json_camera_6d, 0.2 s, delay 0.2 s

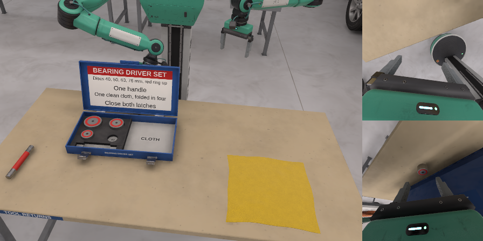R -182 -134 1350, -33 91 24, 81 41 -42, 71. L 232 -307 1290, -3 77 64, -80 -40 44, 110. Base. Camera 876, 3 -76 -65
{"right": {"position": [-0.182, -0.134, 1.350], "rotation": [0.483, -0.056, 0.874, 0.809, 0.409, -0.421], "gripper": 0.071}, "left": {"position": [0.232, -0.307, 1.290], "rotation": [-0.595, 0.501, -0.628, -0.803, -0.404, 0.438], "gripper": 0.110}, "base": [0.000, 0.000, 0.000]}

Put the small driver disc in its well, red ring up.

{"right": {"position": [-0.181, -0.118, 1.360], "rotation": [0.468, -0.061, 0.882, 0.821, 0.399, -0.408], "gripper": 0.071}, "left": {"position": [0.232, -0.307, 1.290], "rotation": [-0.595, 0.501, -0.628, -0.803, -0.404, 0.438], "gripper": 0.110}, "base": [0.000, 0.000, 0.000]}
